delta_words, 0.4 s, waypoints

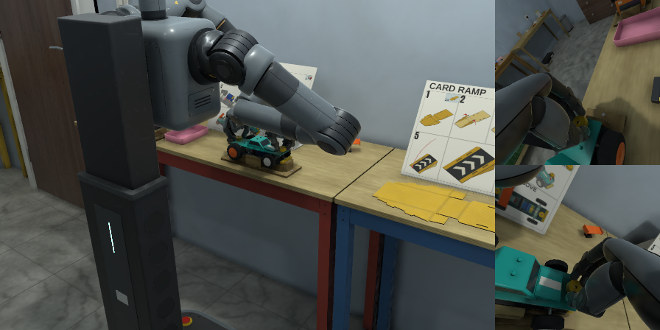R 87 589 1453, 1 100 2, 84 -2 55, 16, tips 17 30 123, 25 63 124, 6 63 124, -13 42 57. L -52 589 1561, -2 100 1, 99 1 15, 16, tips 18 -30 123, 25 -62 124, 6 -64 124, -14 -43 56. Base. Camera 673, -2 41 91, 100 4 0

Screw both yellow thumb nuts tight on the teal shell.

R up 2 ccw 11 open 6t500497500i500503500m500504500r500499501 L right 1 near 1 ccw 11 open 7t500504500i500496500m500497499r500500500
